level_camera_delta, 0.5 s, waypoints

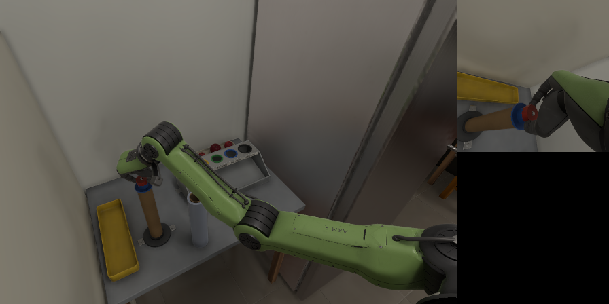R -236 525 501, 3 94 34, -99 -1 10, 15, tips 13 26 124, 17 67 125, 6 45 62, -10 43 56. Base. Camera 813, 1 64 77, 100 -2 0

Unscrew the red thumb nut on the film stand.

R501500500500500500511t502493500i499509500m500499507r500498506 B500500500
